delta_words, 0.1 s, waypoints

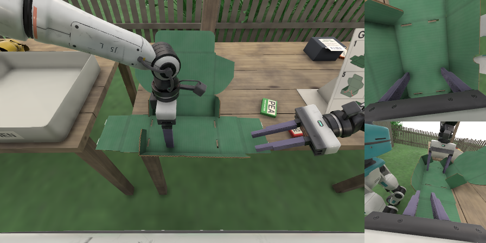R 228 414 241, -88 48 2, 1 -2 100, 36. L -39 447 306, 0 100 1, -1 1 -100, 105. Base. Head 0 53. Camera 1262, 0 80 61, 100 0 0

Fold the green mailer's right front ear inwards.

R left 4 down 8 near 27 tipaway 1 tipleft 1 open 3 L left 1 down 14 tipaway 2 open 1 B500500500
